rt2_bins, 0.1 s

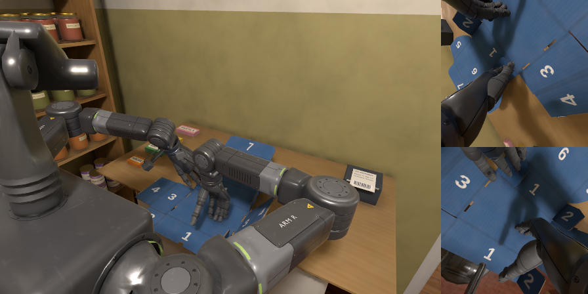R 361 -37 910, -54 2 -84, 84 -3 -54, 96, tips 15 -12 123, 21 106 124, 4 104 124, -12 107 122, -28 103 103. L 498 155 939, 42 56 -72, -26 83 49, 28, tips 55 -104 74, 26 -141 100, 5 -153 102, -17 -144 98, -40 -123 85. Base. Camera -98 -350 1469, 76 43 -49, 49 -87 1

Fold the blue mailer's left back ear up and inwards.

0 128 128 128 128 128 128 0 128 128 128 128 128 128 128 128 128 128 128 128 128 128 128 127 131 130 126 131 127 173 128 128 128 128 128 128 128 128 128 128 128 128 128 128 128 128 128 128
